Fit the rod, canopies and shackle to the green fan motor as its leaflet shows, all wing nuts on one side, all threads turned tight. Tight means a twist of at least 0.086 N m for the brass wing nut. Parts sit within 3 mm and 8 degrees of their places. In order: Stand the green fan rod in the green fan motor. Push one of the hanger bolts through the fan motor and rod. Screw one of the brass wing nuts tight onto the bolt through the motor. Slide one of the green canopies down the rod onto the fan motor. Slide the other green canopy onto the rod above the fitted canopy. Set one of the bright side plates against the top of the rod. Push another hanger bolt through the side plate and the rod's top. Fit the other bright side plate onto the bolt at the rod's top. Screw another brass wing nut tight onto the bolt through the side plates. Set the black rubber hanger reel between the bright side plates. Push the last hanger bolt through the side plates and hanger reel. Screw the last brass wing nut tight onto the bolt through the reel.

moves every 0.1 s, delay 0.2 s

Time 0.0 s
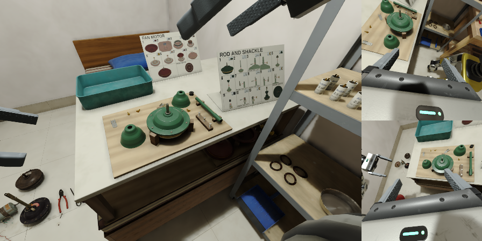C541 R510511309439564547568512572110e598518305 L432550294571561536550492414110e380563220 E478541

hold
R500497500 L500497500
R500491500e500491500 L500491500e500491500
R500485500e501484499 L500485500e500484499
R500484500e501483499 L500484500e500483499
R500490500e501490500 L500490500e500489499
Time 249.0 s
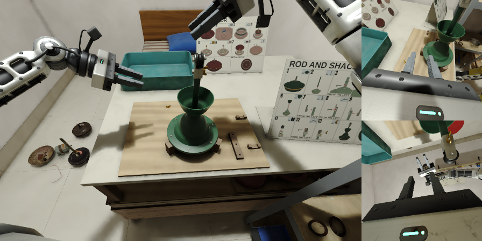C549 R507533350422563496505501400040e578529293 L470568349585549521517513402030e385551277 E508549

hold
B500500496
B500500483
R501500500 L501500500 B500500464
B500500449
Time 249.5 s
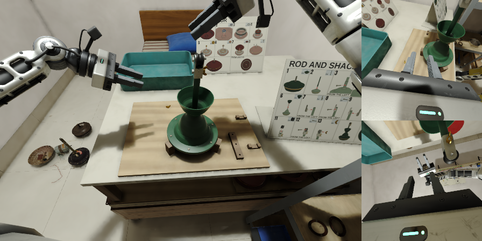C549 R507533350422563496505501400040e579529292 L470568349585549521517513402030e386551278 E508549

L502500500 B500500444
R501500500 L501500500 B500500449
B500500462
B500500481
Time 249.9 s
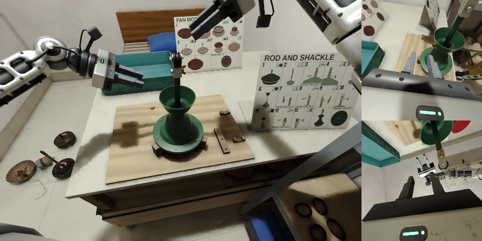C549 R507533350422563496505501400040e578529293 L470568349585549521517513402030e385551277 E508549

R498500500
L498500500
hold
hold
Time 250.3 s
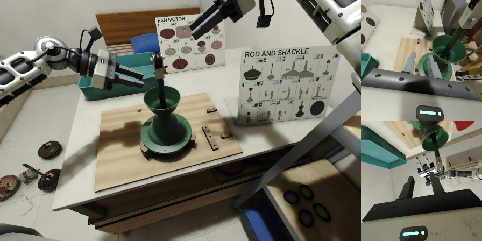C549 R507533350422562496505501400040e578529293 L470568349584549521517513402030e385551277 E508549

L500500500
hold
hold
hold
L497510506497497506500
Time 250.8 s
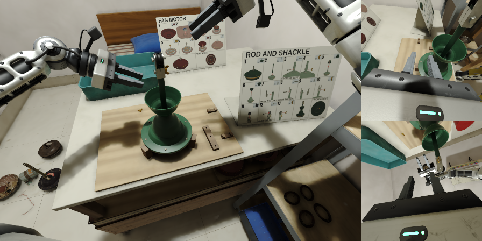C549 R507533350422563496505501400040e578529293 L470568349585549521517513402030e385551277 E508549

L493521511494494512500
L492525513492493514500
L491525513492493514500
L492525512493494514500
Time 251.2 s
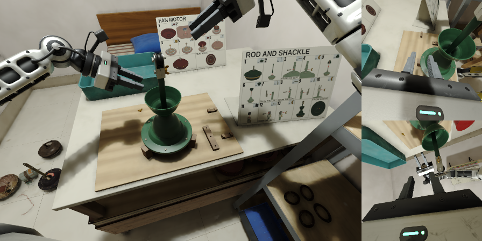C549 R507533350422563496505501400040e578529293 L467575353575562523522509403030e387550280 E508549

L491525512493494514500
L491525512492493514500
L491524512492493514500
L491524512493493514500
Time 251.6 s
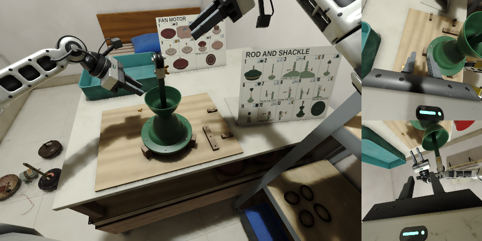C549 R507533350422563496505501400040e578529293 L464584358561576522529504404030e390550285 E508549

L491524512493494514500
L491524511492494514500
L491523511492493514500
L491523511493493514500
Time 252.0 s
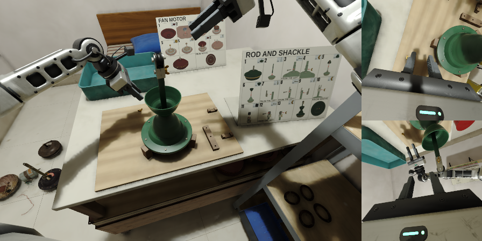C549 R507533350422563496505501400040e578529293 L460594363542589517537500407030e397550292 E508549

L491523511493494514500
L491522512493494514500
L491522511493493515500
L491522511493493515500
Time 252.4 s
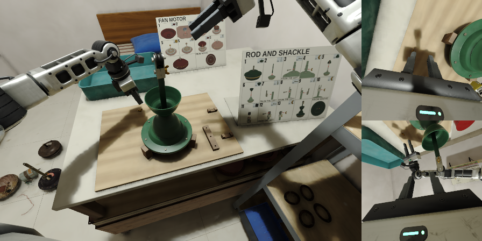C549 R507533350422563496505501400040e578529293 L456605368521597509546498411030e407550299 E508549

L492520510493494513500
L495512506496496508500
L498504502
hold
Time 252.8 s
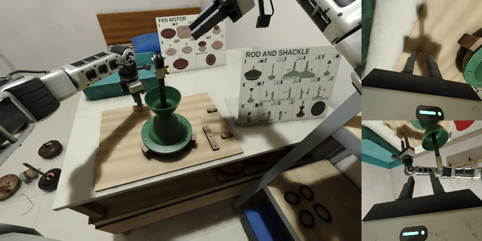C549 R507533350422563496505501400040e578529293 L453613372501600500555499416030e421550306 E508549

hold
L500514500
L500526500
L500527500
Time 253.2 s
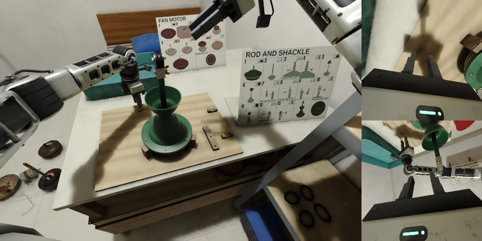C549 R507533350422563496505501400040e578529293 L453614372500600501555500417030e423550307 E508549

L500519500500500500500
L500509500
hold
hold
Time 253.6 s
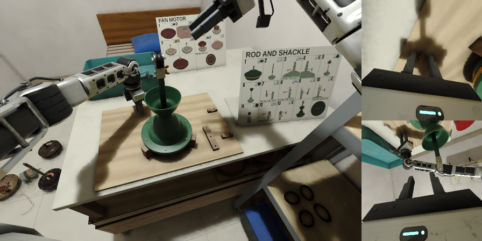C549 R507533350422563496505501400040e578529293 L453624372500600500555500417030e426554306 E508549

L500500500
hold
L500500500500500500470
hold
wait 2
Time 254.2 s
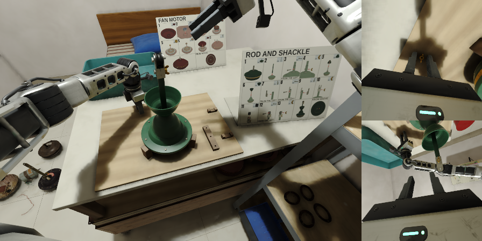C549 R507533350422563496505501400040e578529293 L452624372500600500555500417010e426554306 E508549

L500492500
L500479500
L500476500
L500486500
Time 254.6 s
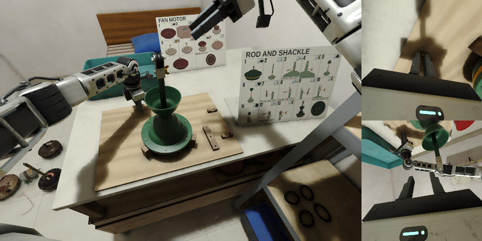C549 R507533350422563496505501400040e578529293 L452622372500600500555500417010e426554306 E508549

hold
hold
hold
B500500505
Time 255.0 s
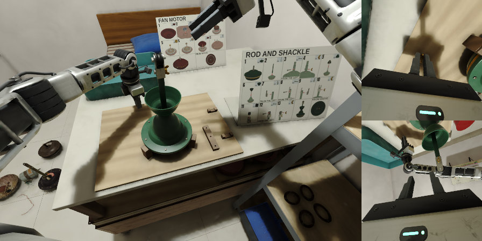C549 R507533350422563496505501400040e578529293 L452617372500600500555500417010e424551306 E508549

B500500519
R499500500 L499500500 B500500537
L497500500 B500500551
R498500500 B500500556
R499500500 B500500551
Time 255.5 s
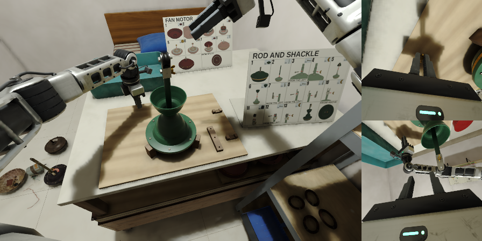C549 R507533350422562496505501400040e578529293 L452617372500600500555500417010e423551307 E508549

L501500499 B500500538
B500500519
R502500500 L502500500
hold
